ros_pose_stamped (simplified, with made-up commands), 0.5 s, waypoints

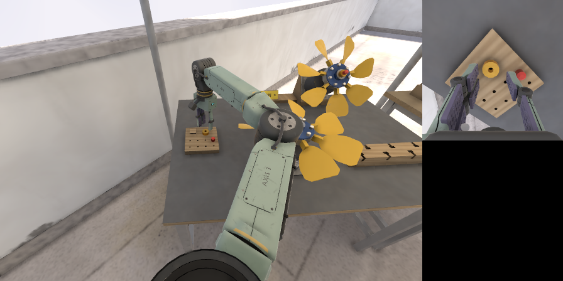R 855 -27 80, -1 0 -100, -73 -69 1, 44. Base. Camera 239 -6 559, 72 -5 -69, -7 -100 0
pose: {position: {x: 0.8551, y: -0.0267, z: 0.0805}, orientation: {x: 0.919, y: -0.395, z: -0.003, w: 0.004}}
gripper: {position: 0.0442}
base: {forward: 0.0000, left: 0.0000, turn_left: 0.000}

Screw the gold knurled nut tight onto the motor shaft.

pose: {position: {x: 0.8574, y: -0.0250, z: 0.0428}, orientation: {x: 0.925, y: -0.380, z: -0.002, w: 0.000}}
base: {forward: 0.0001, left: -0.0001, turn_left: 0.000}
